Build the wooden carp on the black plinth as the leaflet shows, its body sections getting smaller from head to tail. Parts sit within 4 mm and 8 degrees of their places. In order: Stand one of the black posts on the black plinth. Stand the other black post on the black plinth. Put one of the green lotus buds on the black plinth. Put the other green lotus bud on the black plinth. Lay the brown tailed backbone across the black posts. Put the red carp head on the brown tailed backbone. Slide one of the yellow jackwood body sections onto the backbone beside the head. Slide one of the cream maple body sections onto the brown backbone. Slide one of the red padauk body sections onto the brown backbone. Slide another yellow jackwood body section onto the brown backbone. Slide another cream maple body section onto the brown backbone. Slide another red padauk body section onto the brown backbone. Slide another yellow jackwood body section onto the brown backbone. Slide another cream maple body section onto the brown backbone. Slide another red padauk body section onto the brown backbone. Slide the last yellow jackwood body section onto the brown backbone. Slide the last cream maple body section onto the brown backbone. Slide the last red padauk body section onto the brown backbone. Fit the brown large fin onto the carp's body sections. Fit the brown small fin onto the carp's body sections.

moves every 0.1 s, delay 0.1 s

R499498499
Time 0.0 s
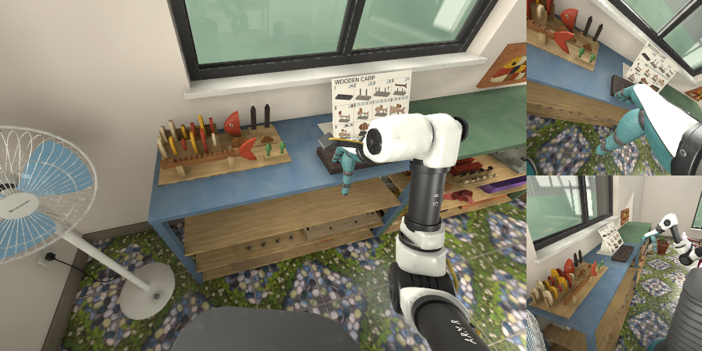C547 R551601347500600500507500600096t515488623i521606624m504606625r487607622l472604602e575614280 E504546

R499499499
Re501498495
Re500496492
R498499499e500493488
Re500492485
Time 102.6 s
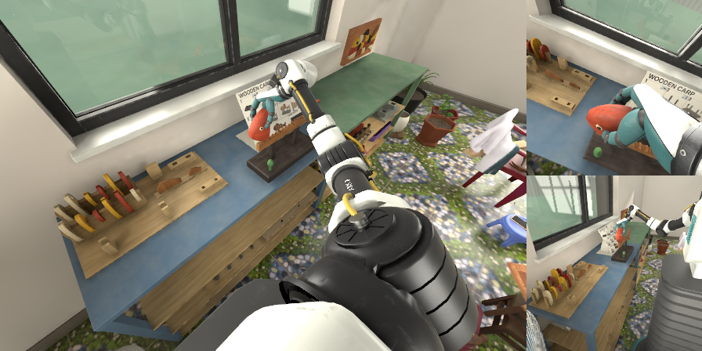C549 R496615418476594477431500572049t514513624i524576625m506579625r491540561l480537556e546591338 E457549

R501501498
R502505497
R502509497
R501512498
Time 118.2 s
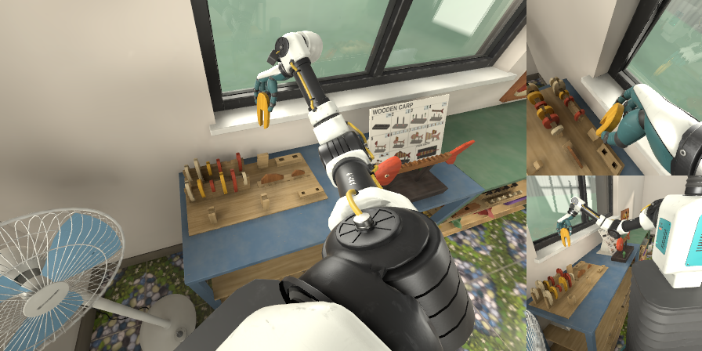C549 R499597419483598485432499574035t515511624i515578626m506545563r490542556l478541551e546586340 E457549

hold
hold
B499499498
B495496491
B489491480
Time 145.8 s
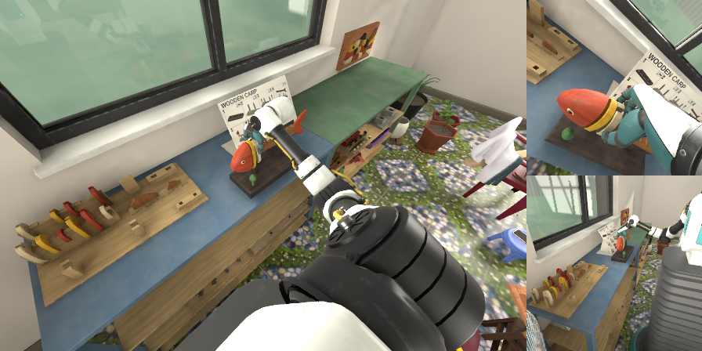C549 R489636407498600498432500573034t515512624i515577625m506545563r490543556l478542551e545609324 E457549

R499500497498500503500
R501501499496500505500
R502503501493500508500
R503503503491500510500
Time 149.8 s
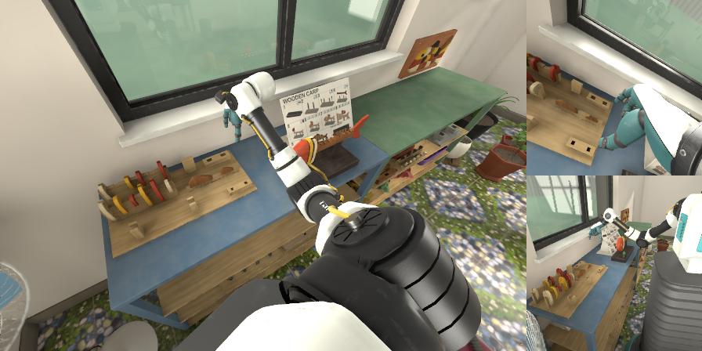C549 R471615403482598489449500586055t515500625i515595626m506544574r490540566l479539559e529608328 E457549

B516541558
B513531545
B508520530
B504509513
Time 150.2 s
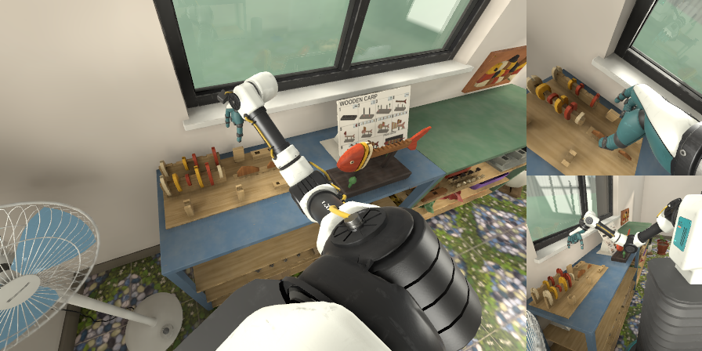C549 R473615404482598489449500586055t515500625i515595626m506544574r490540566l479539559e532607329 E457549

hold
R503499500
hold
hold
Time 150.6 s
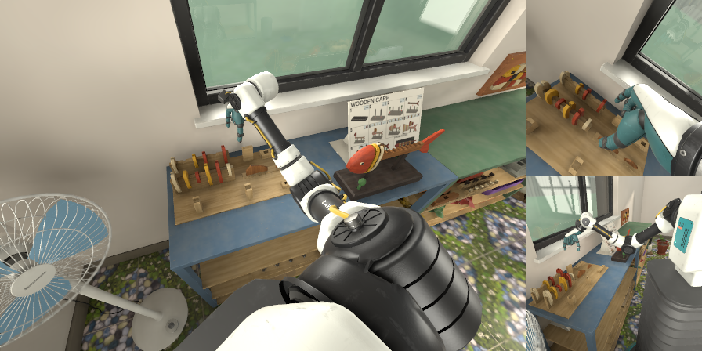C549 R473615404481598489449500586055t515500625i515595626m506544574r490540566l479539559e530607329 E457549

hold
hold
hold
hold
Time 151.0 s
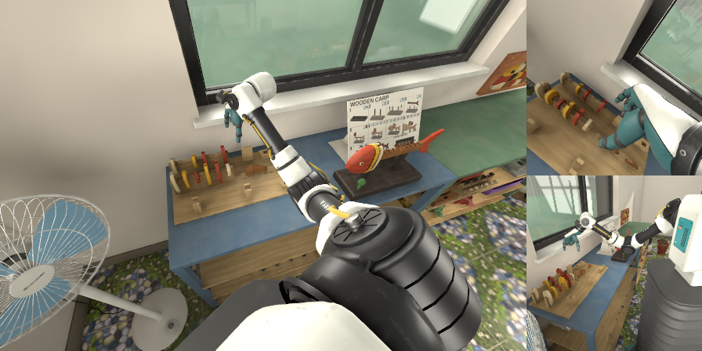C549 R472615404482598489449500586055t515500625i515595626m506544574r490540566l479539559e529608328 E457549

hold
hold
hold
R487498496500503500500t500501500i500499500
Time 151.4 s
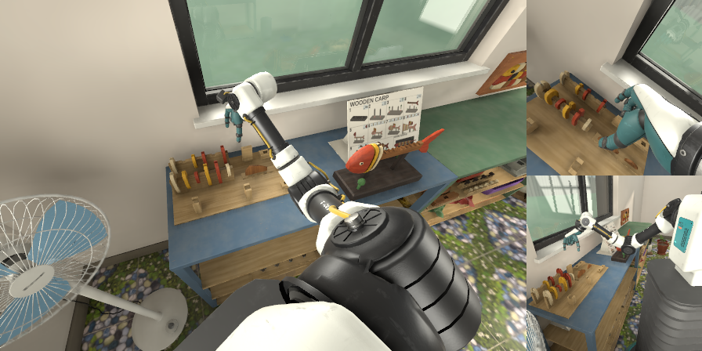C549 R472615404481598489449500586055t515500625i515595626m506544574r490540566l479539559e529608328 E457549

R475500493500507500500t500506501i500494501m500500498r500500498l500500499
R462509490500511501500t500501500i500499500m499500500r500500499l500501500
R458519489500513500500t500505500i500496500m500500499l500500499
R463534491500511500500t500508500i500493500m500500497r500500497l500500497
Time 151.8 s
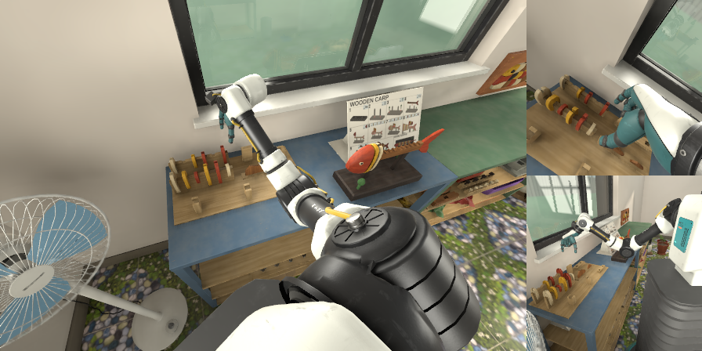C549 R464617403480598490456500590050t515503625i515591626m506544573r490540565l479539559e519610325 E457549

R473544493500508500500t500499500i500501500m500500501r500500501l500500501
R486551495t500494499i500505499m500500502
R493550497501503500500t500493499i500506499r500500502l500500502
R496541498
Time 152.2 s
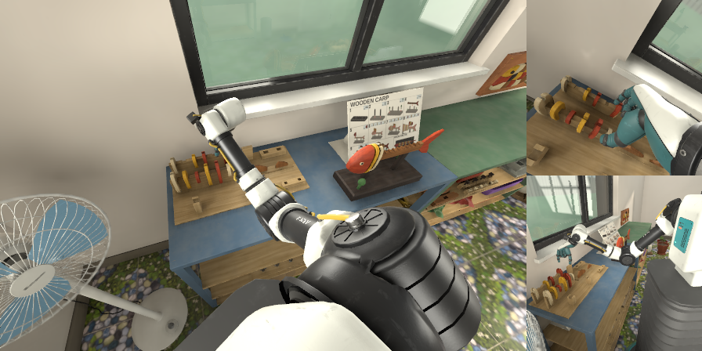C549 R453632401479597492466501594049t515504625i515591626m506543574r490540565l479539559e509615317 E457549

R497529498
R497514498
R499505498
R500500498
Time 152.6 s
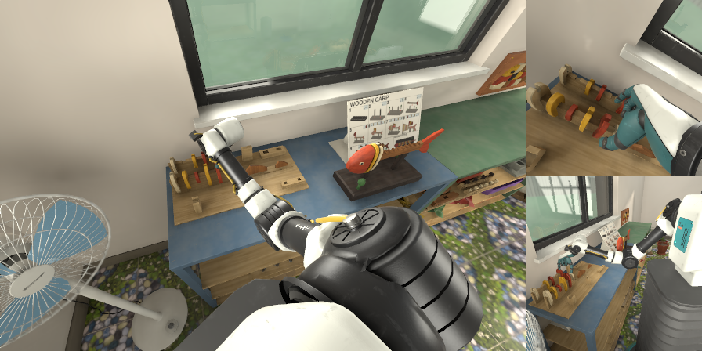C549 R452645400479598493468500595053t515500624i515593625m506544574r490540566l478539560e509618313 E457549

hold
hold
hold
hold
R500506499t500506500i500494500
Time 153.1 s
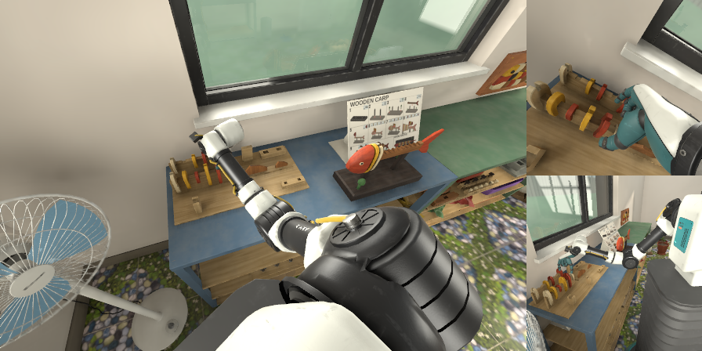C549 R452646400479598493468500595053t515500624i515593625m506544574r490540566l478539560e509618313 E457549

R500514499
R500521498t500506500i500494500
R500521498500501501500t500505500i500495500
R500521499t500505500i500494500
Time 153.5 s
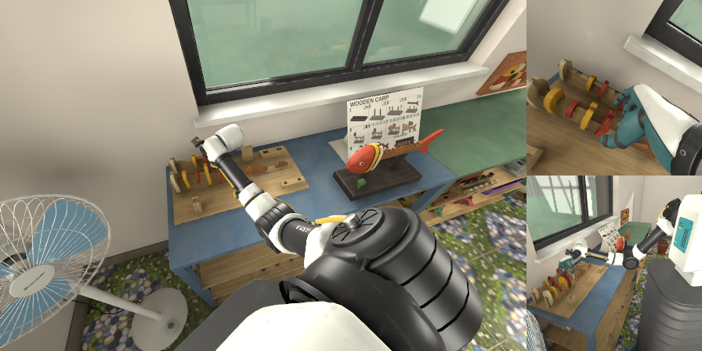C549 R452652400479597493468500595044t515506624i515587625m506544574r490540566l478539560e509619312 E457549

R500520499t500505500i500495500
R500518498500500500500t500504500i500495500
R500515498t500504500i500495500
R500509498t500504500i500495500
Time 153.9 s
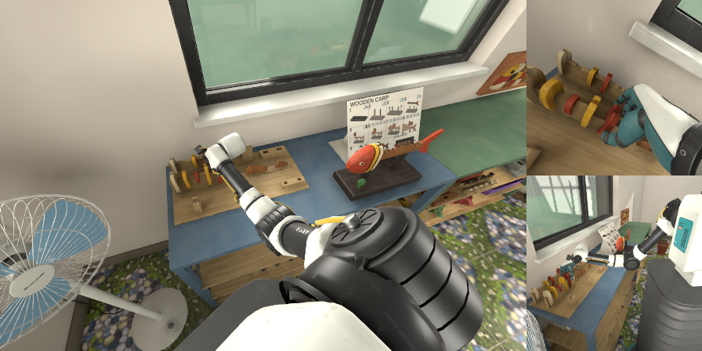C549 R452660400478597493469500595035t515512624i515580625m506544574r490540566l478539560e509620311 E457549

Rt501500500i500499500
Rt501504500i501496500m500500499
Rt501509499i501491499m500500497r500500497l501500497
Rt500511499i501488499
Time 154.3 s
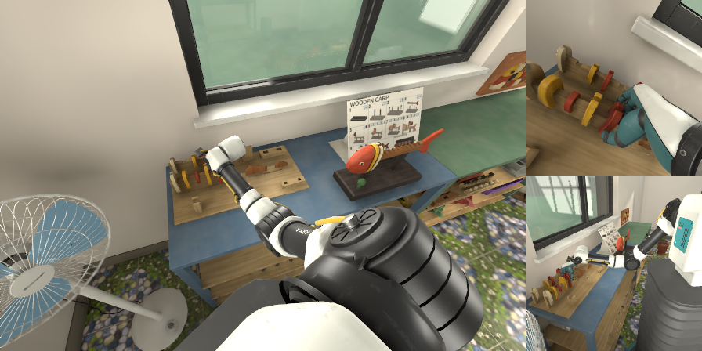C549 R452662400478597493469500595033t515513624i515579625m506544574r490540566l478539559e509620310 E457549

Rm500500497r500500497
Rt500512499i501487498m500500497r500500497l501501498
Rm500500497l501501498
Rm500500497r500500497l500500498
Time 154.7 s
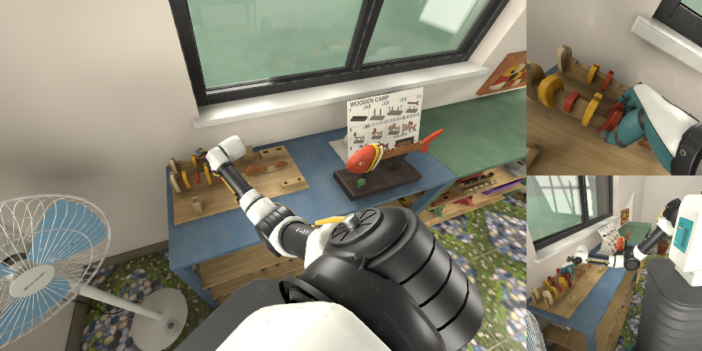C549 R452662400478597493469500595032t515514624i515578625m506544570r490540562l479540556e509620310 E457549

R500493499m500500497r500500497l500500498
R500485499
R500475499m500500497r500501498l500501498
R500469499
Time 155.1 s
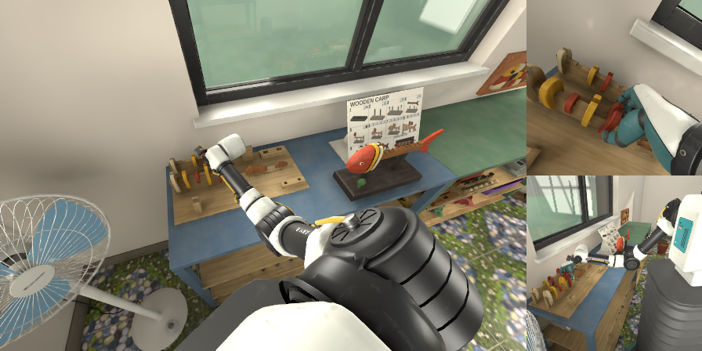C549 R452659400478597493469500595032t515513624i515577625m506544566r490540559l479540553e509620310 E457549

R500465499
R500463499i501489499m500501498r500501499l500501499
R500459499
R500453499
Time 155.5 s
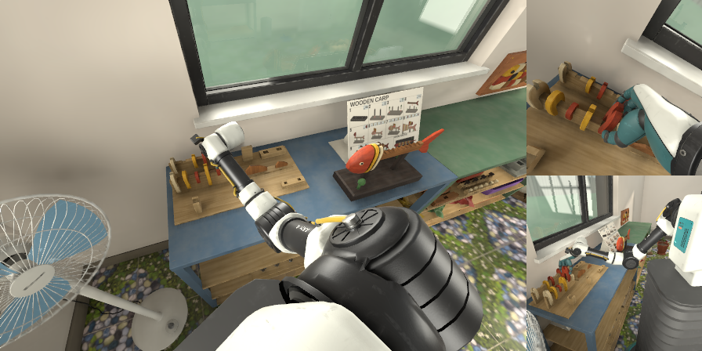C549 R452646400478597493469500595033t515513624i515578625m506544563r490541557l478541552e509619312 E457549

R500447499i501488498r499501499l500500499
R501443500500499500500
R503442501
R507440503500497500500
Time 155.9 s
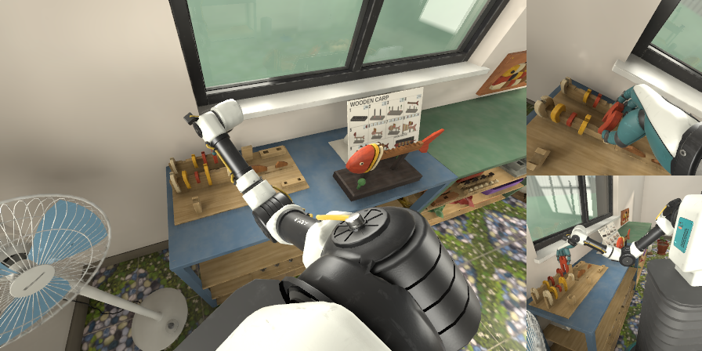C549 R452627401478597493468500595033t515514624i515578625m506545563r490542556l478542551e507615317 E457549

R511441506500496499500
R515443509500495499500
R523454515500492500500
R534471522499488500500
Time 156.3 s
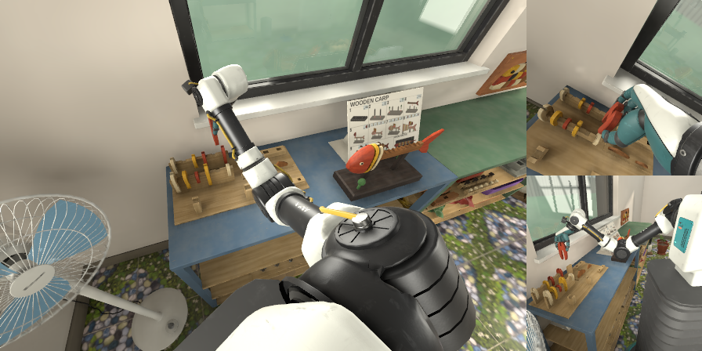C549 R457606403479597492463500593033t515514624i515578625m506545563r490542556l478542551e507606326 E457549

R543488527499485500500
R546495527500485500500
R542497522500487501500
R533497515501490501500
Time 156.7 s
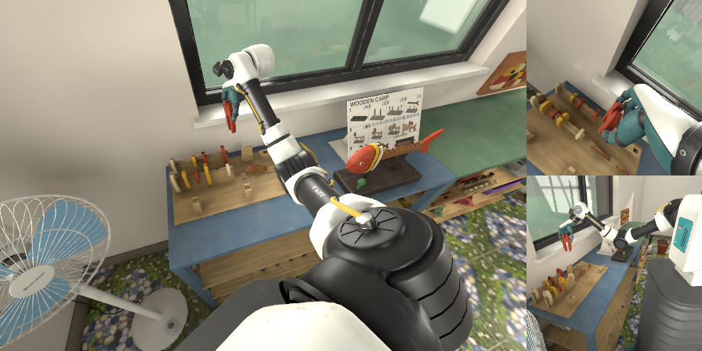C549 R472602413481597487447501585033t515514624i515578625m506545563r490542556l478542551e520597336 E457549

R521497508501493500500
hold
R502498499500499500500
hold
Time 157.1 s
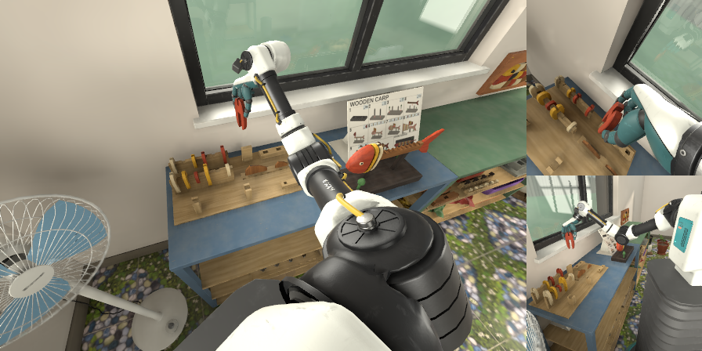C549 R479601417482597487440500580033t515514624i515578625m506545563r490542556l478542551e528593339 E457549

hold
hold
hold
B499499498
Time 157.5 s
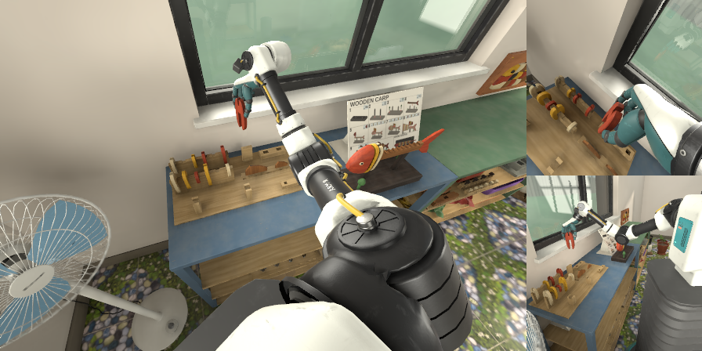C549 R479602417482597486440500580033t515514624i515578625m506545563r490542556l478542551e529593339 E457549

B496495492
B491489483
B486484473
B482479465
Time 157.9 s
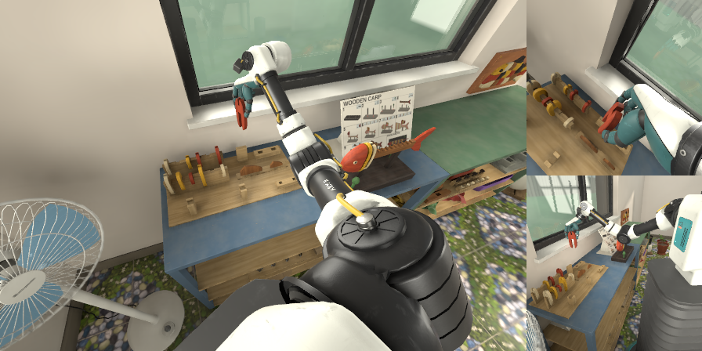C549 R480602417482597486440500580033t515514624i515578625m506545563r490542556l478542551e529593339 E457549

R503497498 B478474458
B475471452
B473469448
B472469446
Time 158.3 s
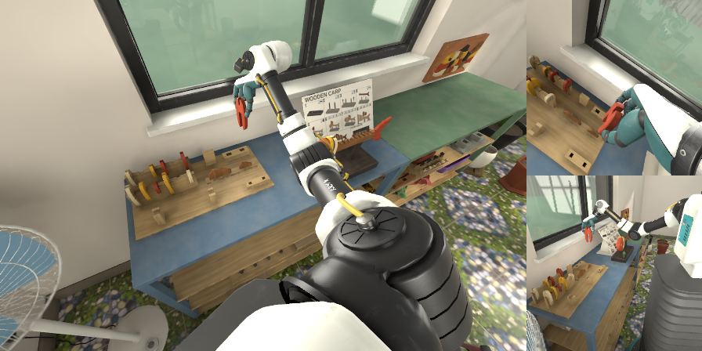C549 R480602417482597486440500580033t515514624i515578625m506545563r490542556l478542551e525593339 E457549

B472468446
B472469447
B474471451
B477474456
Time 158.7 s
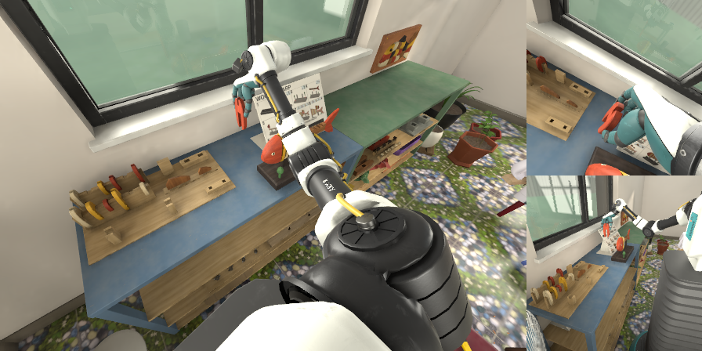C549 R479602417482597486440500580033t515514624i515578625m506545563r490542556l478542551e524593339 E457549

B481477462
B485482470
B489487479
B494493488
